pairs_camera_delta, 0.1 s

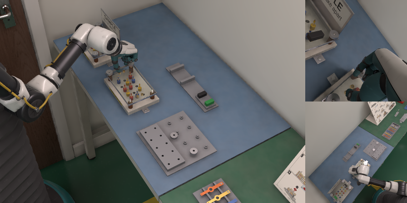R -109 -131 1589, 1 68 74, 57 -61 56, 17, tips 15 23 124, 16 66 124, 7 44 75, -10 40 66, -21 39 60. Base. Camera 1145, -1 -68 -74

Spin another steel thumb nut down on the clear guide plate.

position x=+8 y=-4 z=+2 rotation rx=+0.0 ry=+0.1 rz=+0.0 grip=+5 thumb thumb_x=+0 thumb_y=+0 thumb_z=+0 index index_x=-2 index_y=+11 index_z=+2 middle middle_x=+0 middle_y=+0 middle_z=+0 ring ring_x=+0 ring_y=+0 ring_z=+0 little little_x=+0 little_y=+0 little_z=+0 | base forward=+0 left=+0 turn_left=+0.0
